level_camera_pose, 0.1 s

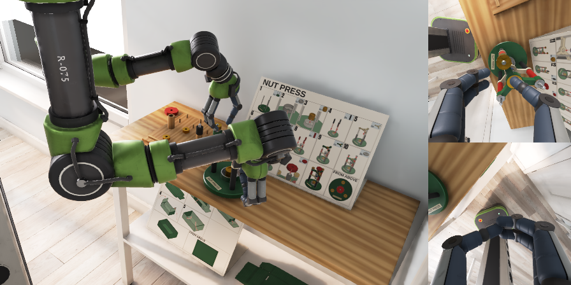R 117 593 676, 0 100 1, 26 0 -97, 0, tips 0 -4 128, 12 4 130, -12 5 130. L 57 552 955, 0 100 0, 85 0 53, 34, tips 0 26 145, 12 -24 147, -12 -25 147. Base. Camera 770, 4 55 84, 100 -7 0
R529648419500600501526500403000t500500500i500500500m500500500 L514638489500600500585500553034t500500500i500500500m500500500 B500500500

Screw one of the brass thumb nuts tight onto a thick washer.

Ri500500499m500499500 L514638490500600500580500561035
